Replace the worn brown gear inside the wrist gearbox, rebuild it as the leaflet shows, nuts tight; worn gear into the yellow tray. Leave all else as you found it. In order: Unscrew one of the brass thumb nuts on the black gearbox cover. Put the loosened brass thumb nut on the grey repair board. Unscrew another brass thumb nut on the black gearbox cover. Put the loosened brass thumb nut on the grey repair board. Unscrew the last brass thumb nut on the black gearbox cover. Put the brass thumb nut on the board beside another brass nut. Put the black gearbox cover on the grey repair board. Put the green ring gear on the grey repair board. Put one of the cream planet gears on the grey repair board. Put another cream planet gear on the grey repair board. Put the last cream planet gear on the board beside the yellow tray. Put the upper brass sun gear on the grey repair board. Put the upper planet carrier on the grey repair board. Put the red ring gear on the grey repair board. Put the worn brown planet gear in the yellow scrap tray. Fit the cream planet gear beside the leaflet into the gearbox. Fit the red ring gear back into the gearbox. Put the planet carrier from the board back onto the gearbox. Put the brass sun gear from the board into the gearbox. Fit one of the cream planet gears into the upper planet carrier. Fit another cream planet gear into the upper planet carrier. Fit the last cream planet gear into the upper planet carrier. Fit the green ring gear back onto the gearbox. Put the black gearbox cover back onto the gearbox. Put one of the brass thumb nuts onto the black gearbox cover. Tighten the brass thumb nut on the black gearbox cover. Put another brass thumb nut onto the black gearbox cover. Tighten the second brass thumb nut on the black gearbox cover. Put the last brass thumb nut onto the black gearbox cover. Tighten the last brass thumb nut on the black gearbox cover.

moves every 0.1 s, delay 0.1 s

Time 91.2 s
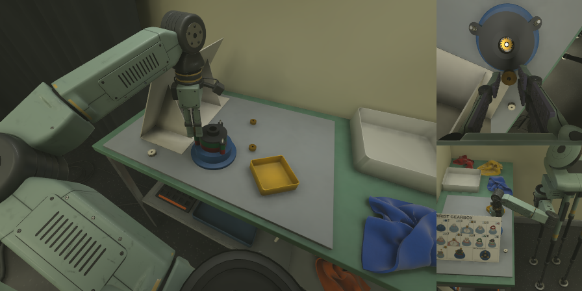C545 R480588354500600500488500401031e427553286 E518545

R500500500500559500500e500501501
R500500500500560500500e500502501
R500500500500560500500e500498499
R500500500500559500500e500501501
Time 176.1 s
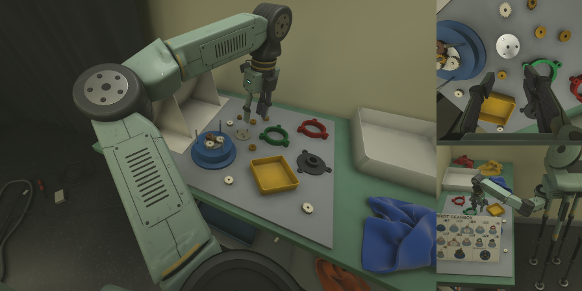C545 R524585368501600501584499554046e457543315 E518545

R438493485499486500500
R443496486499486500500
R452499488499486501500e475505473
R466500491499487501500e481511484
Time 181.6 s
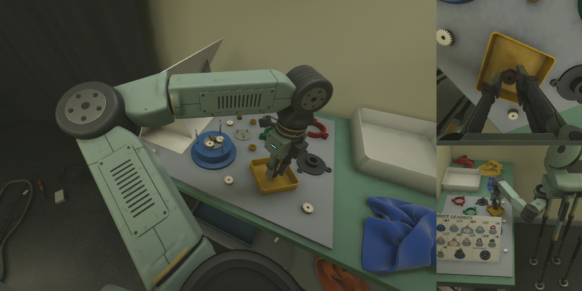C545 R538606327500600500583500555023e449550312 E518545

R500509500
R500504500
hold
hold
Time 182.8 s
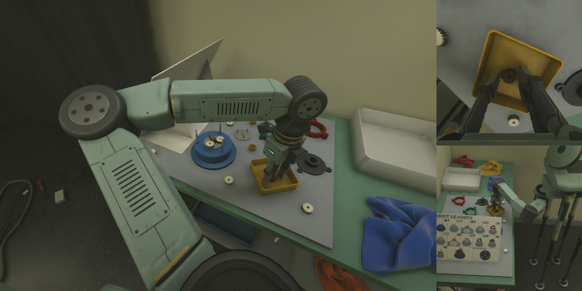C545 R538607327500600500583500555034e448549312 E518545

R493471501500498500500
R480470504500494500500
R463471507501490500504
R448473510502485499500
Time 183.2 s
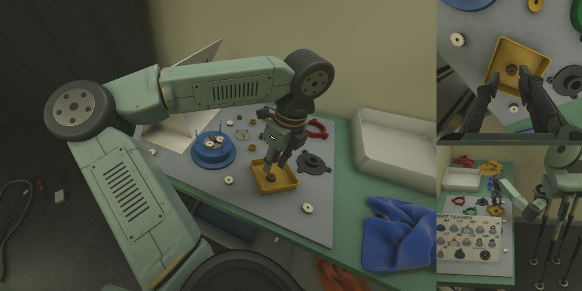C545 R532594328500600501580499560034e443547305 E518545

R439477512503482499500
R436481512504482498500e464512454
R436486512504482498500
R436492513504481498500
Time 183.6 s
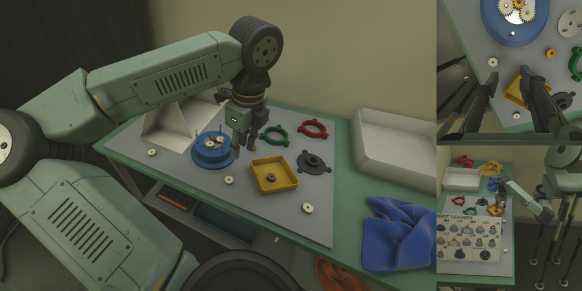C545 R506585333503600506562493578038e427551284 E518545

R436499513503481498500
R437506512501482499500e485502455
R435511513499485500500e489500459
R438514514500490500500e491511474
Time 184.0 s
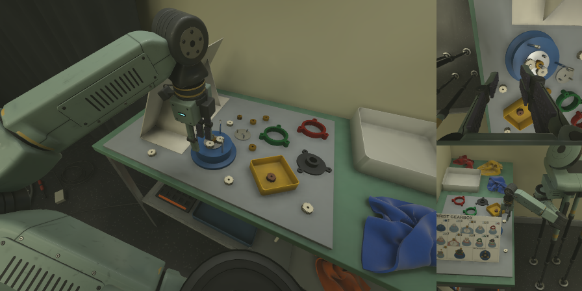C545 R478585338504599510539490592038e419554266 E518545

R437518516500494500500e493509476
R440520518e497502482
R447519519
R456519519
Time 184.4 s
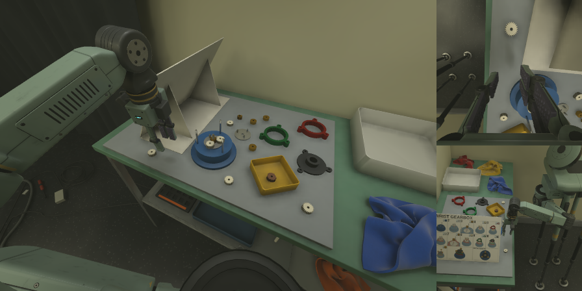C545 R452592345504599509531490594038e417558259 E518545

R469518516
R481515512
R491510507
hold
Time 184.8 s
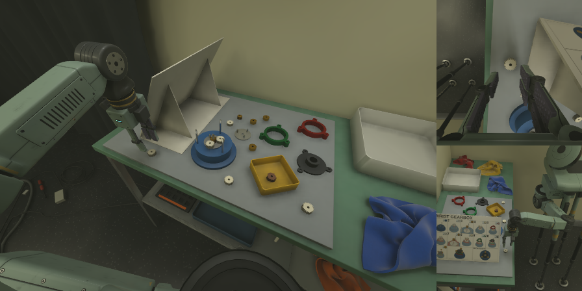C545 R440598350504599509532490594038e416561260 E518545

R500501501
hold
hold
R500508501
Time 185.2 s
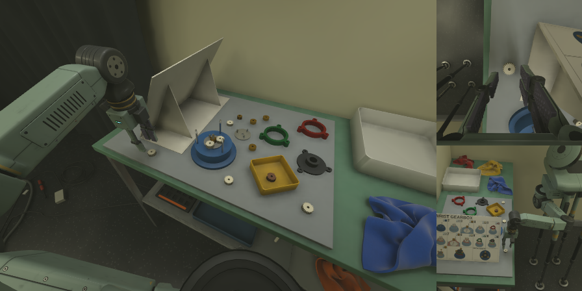C545 R439600351503599510532490594038e416562260 E518545

R500516502
R501521502
R501520502
R501516501
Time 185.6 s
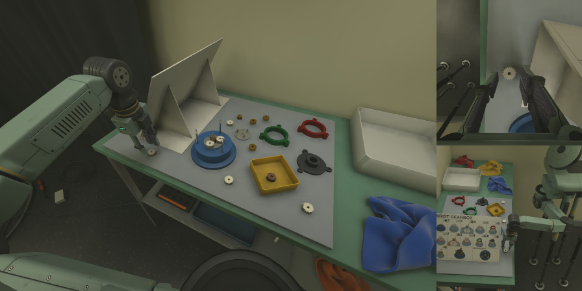C545 R440608352503599510532490594038e415565260 E518545

R500511501
R500506501
hold
hold
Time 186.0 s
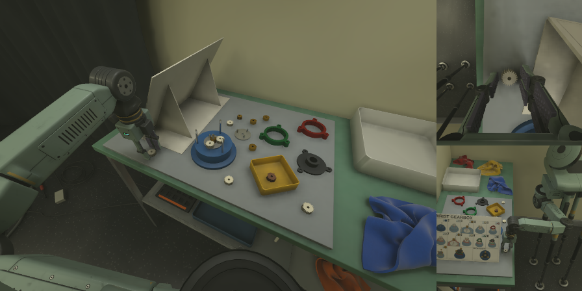C545 R440611352503599510532490594038e415567260 E518545

R500500500500499500477
hold
hold
hold
hold
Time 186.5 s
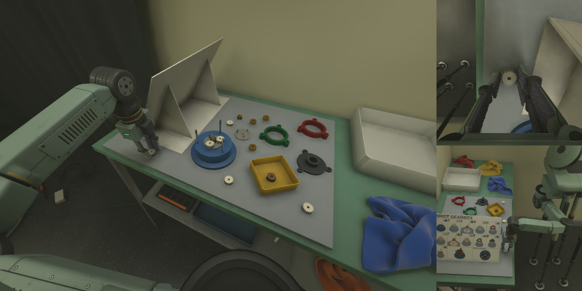C545 R440611352503599510531490595027e415567260 E518545

hold
hold
hold
hold
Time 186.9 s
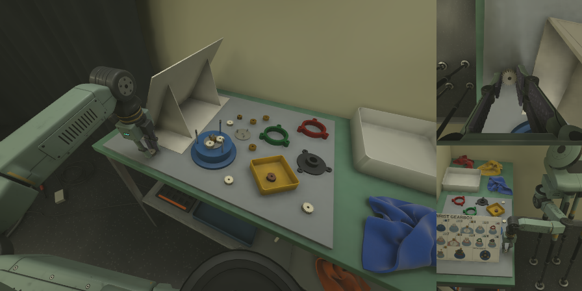C545 R440611352503599510531490595024e415567260 E518545

hold
R503492495500502500500
R508484490500504499500
R515478481500506499500
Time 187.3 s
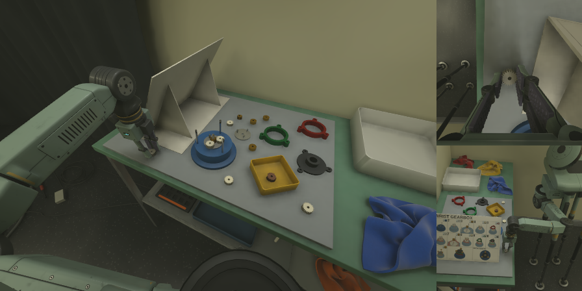C545 R441608351504599510533490594024e415565259 E518545

R521476473499507499500
R530473464499507499500
R539472462499507499500
R548472474499508499500
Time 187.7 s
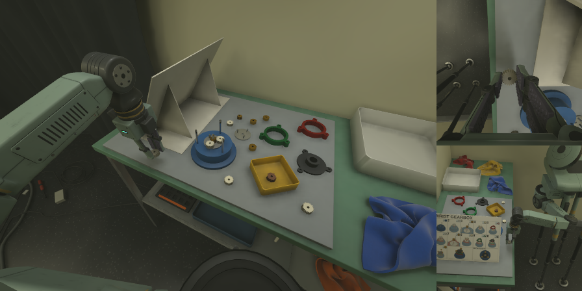C545 R451598338505599510542489590024e416560251 E518545

R555472492499508500500e507480522
R554475517499508500500
R548478537499508500500
R542484547500508500500
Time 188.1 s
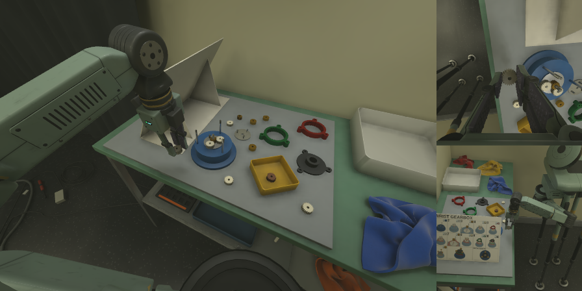C545 R473586339506600508552490585024e421551267 E518545

R539488549501507500500
R531495541502506500500
R522501530502504500500
R511507516
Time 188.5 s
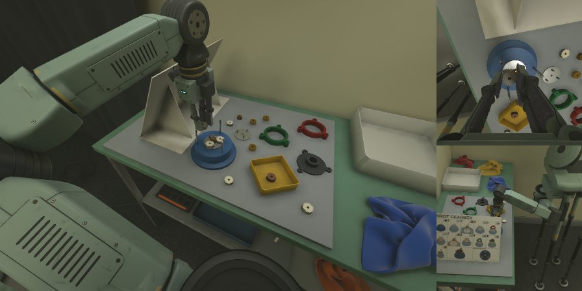C545 R488582357506600507561491579024e430546286 E518545

R504512506501501500500
R500516501
R500518500
R500519500
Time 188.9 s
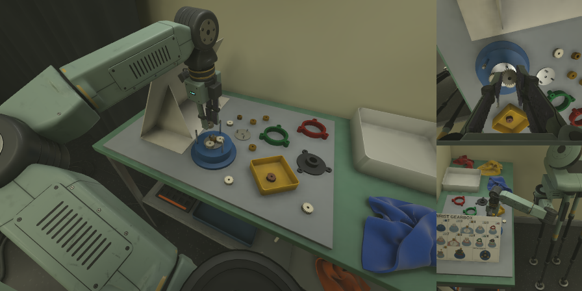C545 R490587360506600508562490578024e430547288 E518545

R499516500
R499509500
hold
hold
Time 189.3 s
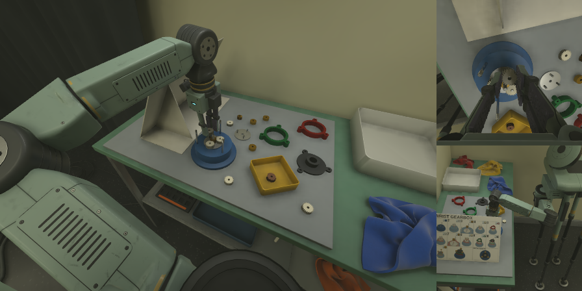C545 R490593360506599508562490578024e429550287 E518545

hold
R500501500
R500502500
R500503500
R500503500
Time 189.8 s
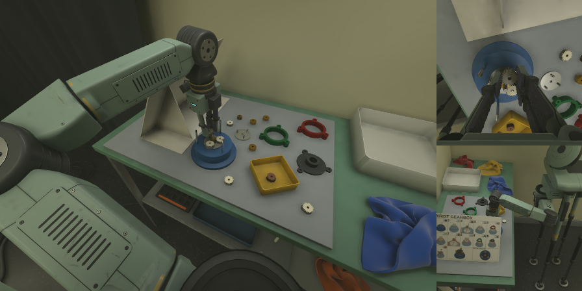C545 R490594360506599508562490578024e428551287 E518545

R500503500
R500503500
R500504500
R500504500
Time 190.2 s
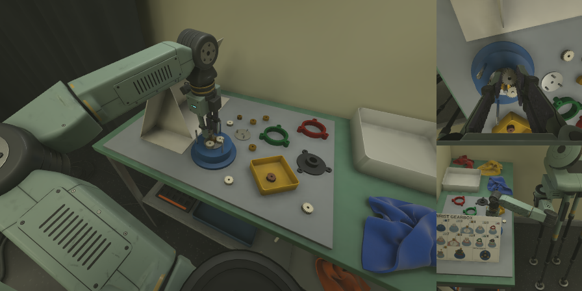C545 R490596360506599508562490578024e428551287 E518545

R500504501
R500505500
R500505500
R500505500
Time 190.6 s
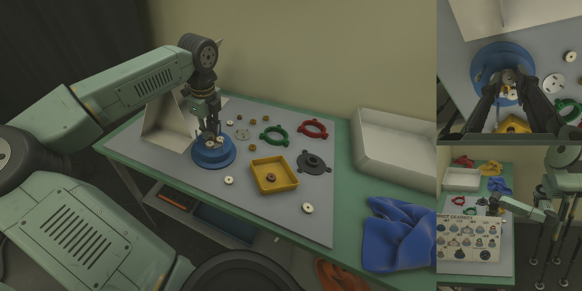C545 R490598360506599508561490578024e428552288 E518545

R500504500
hold
hold
R500501500500500500510
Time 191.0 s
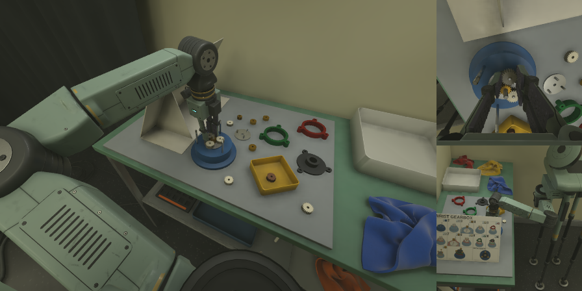C545 R490599360506599508562490578024e428552288 E518545

R500501500500500500508
hold
hold
R500497500
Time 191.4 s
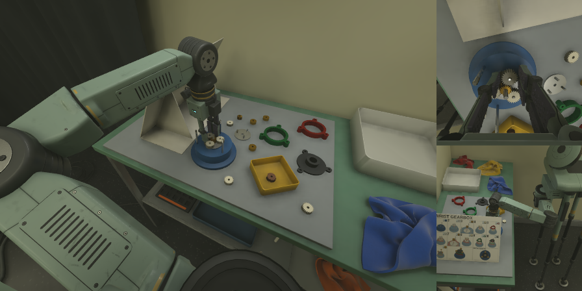C545 R490599360506599508561490578032e428553288 E518545

R500486500
R500473500
R500466500e506488501
R502464500e507488503
